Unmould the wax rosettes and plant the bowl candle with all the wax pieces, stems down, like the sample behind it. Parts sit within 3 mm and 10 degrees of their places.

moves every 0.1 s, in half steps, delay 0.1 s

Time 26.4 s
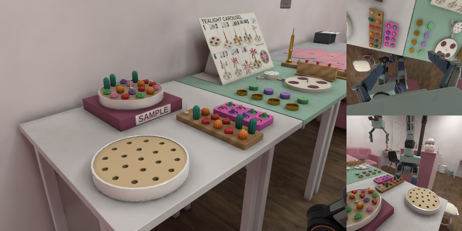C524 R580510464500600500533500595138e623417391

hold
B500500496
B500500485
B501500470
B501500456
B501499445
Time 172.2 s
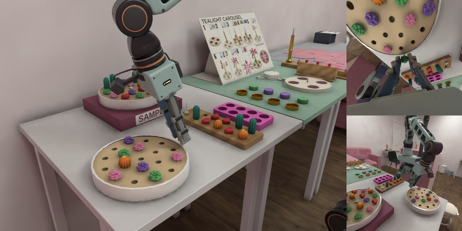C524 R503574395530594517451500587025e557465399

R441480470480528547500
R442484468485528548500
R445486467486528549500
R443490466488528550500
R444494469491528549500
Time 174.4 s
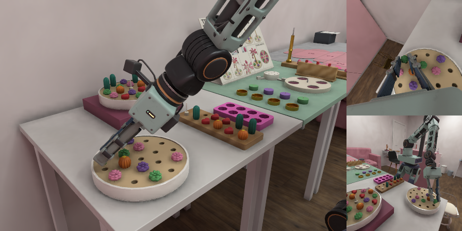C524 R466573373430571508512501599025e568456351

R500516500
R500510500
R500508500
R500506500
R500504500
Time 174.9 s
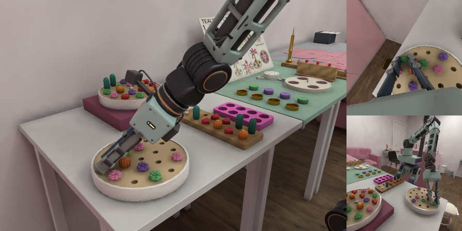C524 R465577373430570509513500599025e566460348

hold
hold
R500502500500500500510
R500502500500500500507
hold
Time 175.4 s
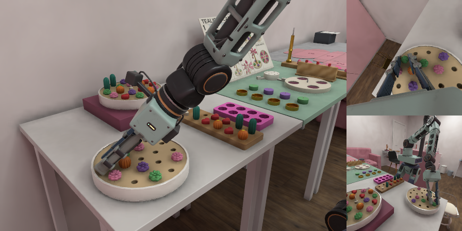C524 R465578373429570509512500599032e566460347

hold
R500492500
R502474501
R514456512499498494500
R538452533497498486500
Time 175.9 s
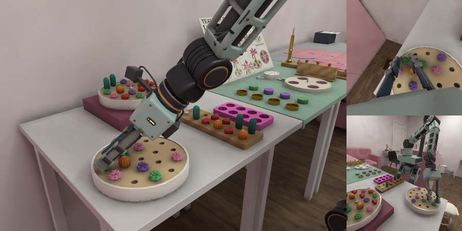C524 R466574373430571509512500599032e567458348

R563458557496498481500
R581468570497496476500
R589476572496496473500
R589482575497496472500
R588486574497496472500e549464635
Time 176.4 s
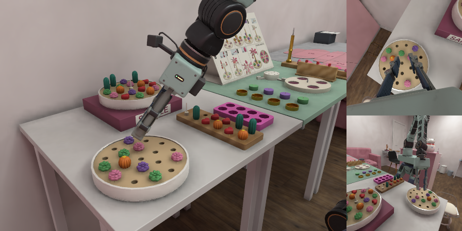C524 R485565390445584506510500599032e575439376

R593492577496496471500e551476624
R595498577494496469500
R598500584495496468500
R601504586496496466500
R597510581497496469500
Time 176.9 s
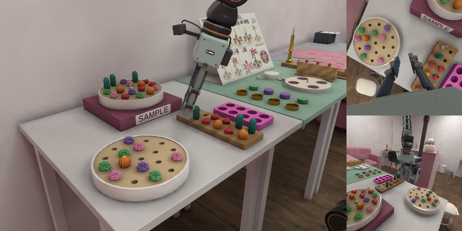C524 R511564412470596502507500600032e589432406

R597514578497498469500
R587518571497498472500
R574520562499498477500
R556524545499498480500
R540522534500498486500
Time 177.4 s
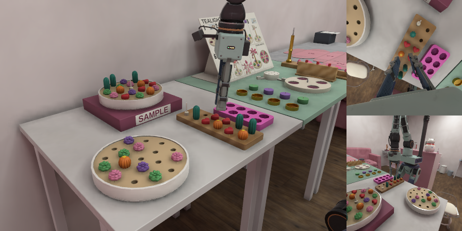C524 R534568431495600500505500600032e596433419

R521518519500500493500
R512514508501500496500
hold
R500502500
hold
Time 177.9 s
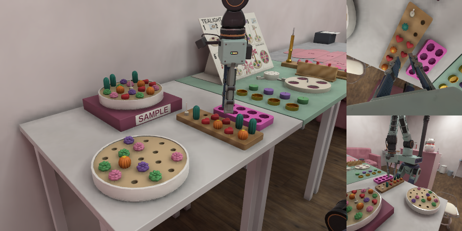C524 R538572434500600500504500600032e594436422

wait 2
R500514500
R500528500
R500534500
R500534500
R501530498
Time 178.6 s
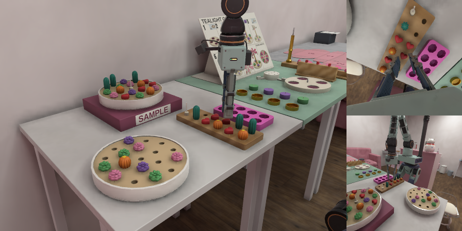C524 R538576434500600500504500600032e591438424

R500520500
R500510500
hold
R500500500
hold
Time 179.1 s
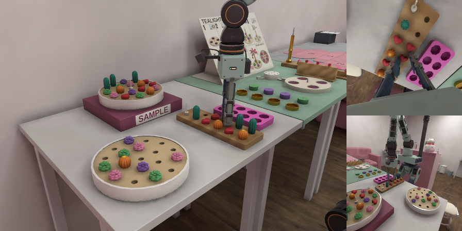C524 R539582434500600500504500600032e589441425

R500500500499500502488
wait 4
R500500500500500500495
hold
hold
R500482500
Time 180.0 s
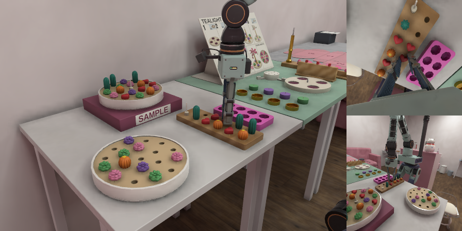C524 R539582434500600499504501600023e589441425

R497464498
R480452484
R457450471
R435452453
R422458444501502498500
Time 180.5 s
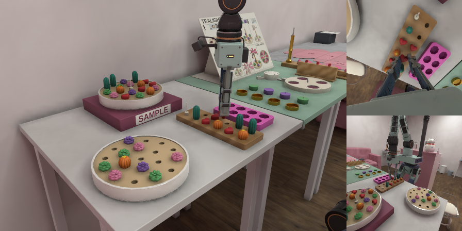C524 R534572431499600500504500600023e592437421

R412466438
R412474438
R410480437499500502500
R410486437
R417494441
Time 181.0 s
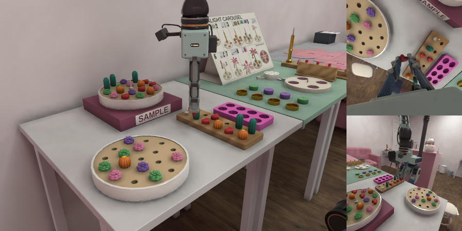C524 R511563414501600500505500600023e580441413

R431502453
R445508463499502502500e463536490
R462516474
R478516485
R492512494
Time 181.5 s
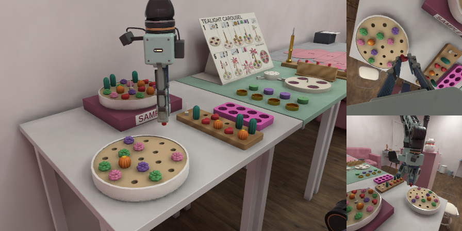C524 R493564402501600500506500600023e569451407

R498506499
hold
hold
hold
hold
R500516500
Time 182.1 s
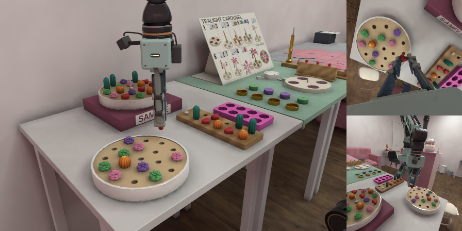C524 R492566401500600500505500600023e568452407

R502534501
R502542501
R503538499
R500528500502500501500
R500520500
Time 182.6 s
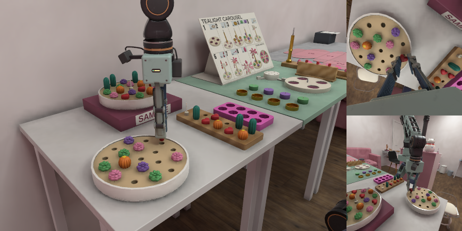C524 R492574401500600500505500600023e565455408

R500514500
R500510500
R502510501
R502508501
R502506501
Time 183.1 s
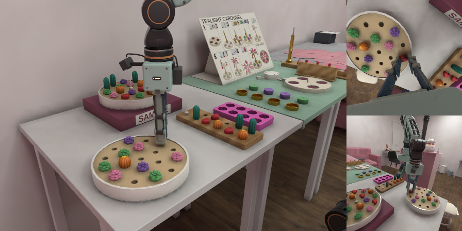C524 R492578401499600500505500600023e564457407

hold
hold
hold
R500500500500500500510
R500500500500500500507
hold
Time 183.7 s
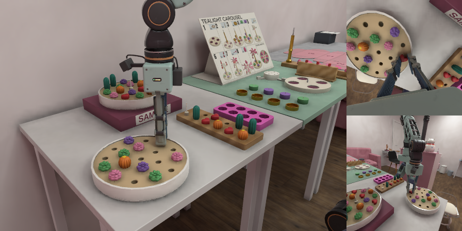C524 R492578401499600500505500600025e564457407

hold
R500492500
R502474501
R521462505
R554460510
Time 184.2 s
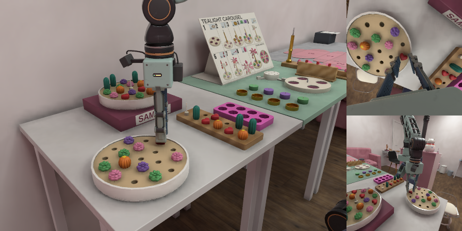C524 R493575401499600500505500600031e565456407

R586468515
R607478520501498498500
R621488522499498497500
R624494521
R615498520
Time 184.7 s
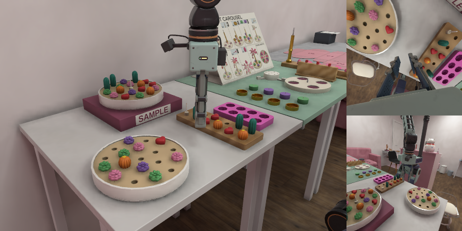C524 R520568406499600500505500600031e581439409

R601502518
R582508515499498497500
R564512512
R543512508
R524512504
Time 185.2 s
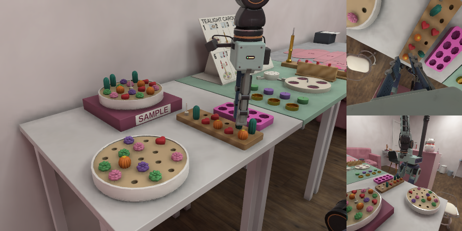C524 R542570410499600500504500600031e595429410

hold
R502504501
hold
hold
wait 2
R500514500
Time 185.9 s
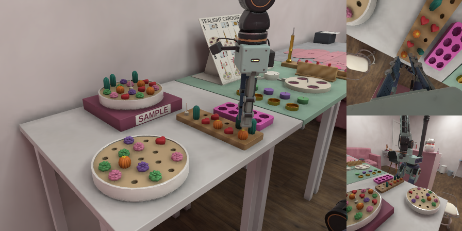C524 R545571411500600500504500600031e595429410

R500528500
R498536499
R498536499
R499530502
R500522500
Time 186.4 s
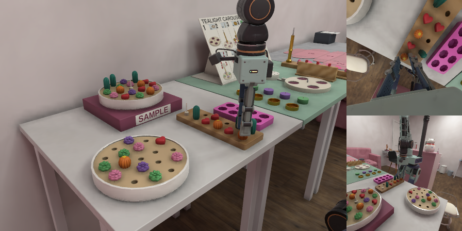C524 R545578411500600500504500600031e590433411

R500510500
hold
R500500500
hold
R500500500502500501489
hold
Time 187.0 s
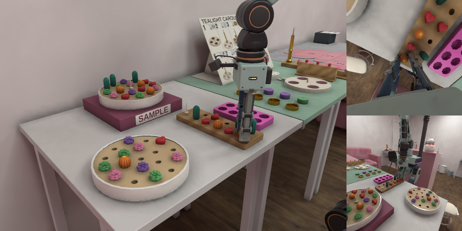C524 R545581411500600500504500600031e588435412

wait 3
R500500500500500500495
hold
hold
R500482500
R496466495
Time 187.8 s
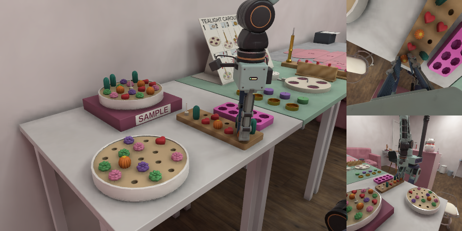C524 R545581411500600500504500600024e588435411

R477456480498492499500
R454456461498484499500
R433460445500478500500e489502488
R421466434500474500500
R415472430499474502500
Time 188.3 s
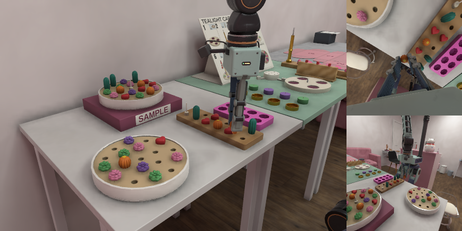C524 R536570403500600500493500600024e590432408

R413478429499472502500
R414482427499472502500
R415486430499472502500
R423490436501474503500
R432494444501478503500
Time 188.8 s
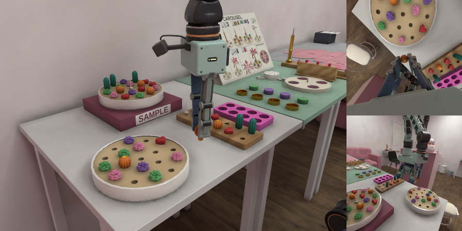C524 R512564384500600500467500594024e578439403

R447500457499484502500
R461506469500488500500
R477510480499492502500
R488508489499496502500
R495504497
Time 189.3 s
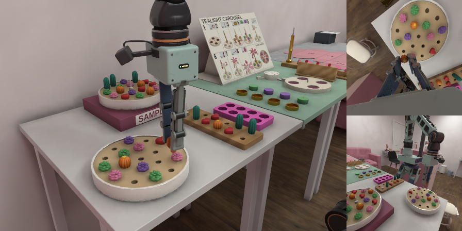C524 R500565373500600500454500589024e569448398

hold
hold
hold
hold
R500518500
R500534500
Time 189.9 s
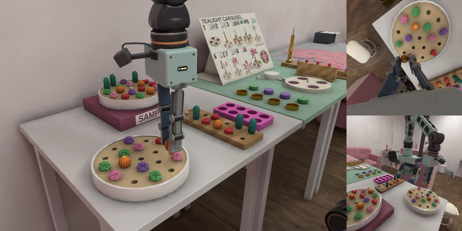C524 R499565372500600500453500588024e568448398

R500542500
R500538500
R500528500
R500518500
R500514500
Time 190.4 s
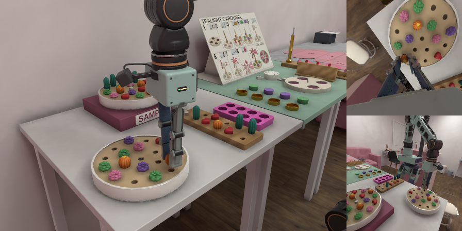C524 R499574372500600500453500588024e565453398

R500512500
R503512499501500498500
R502508501
R502506501
hold
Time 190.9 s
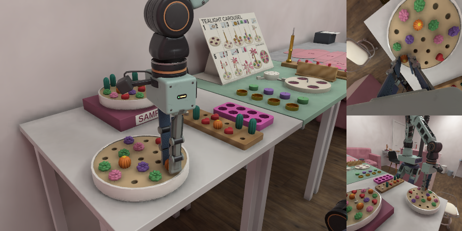C524 R499578372500600500453500588024e563454398

hold
hold
R502500501500500500510
R502500501500500500506
R500500500
hold
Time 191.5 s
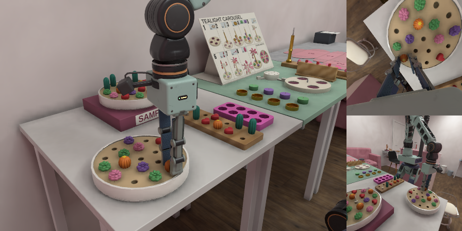C524 R499578372500600500453500588030e563454398

R500490500
R500474500
R511462512500504500500
R530458535500510500500
R550464558500518500500
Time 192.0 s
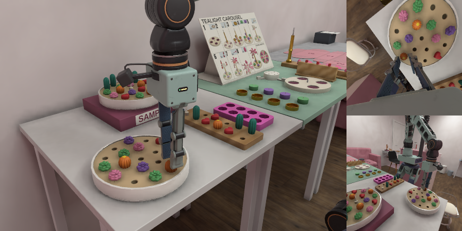C524 R499574372500600500453500588030e566451398

R564476577500524500500e555454537
R570486586499528497500
R573492588499528497500
R576498591501528498500
R575502589500528500500
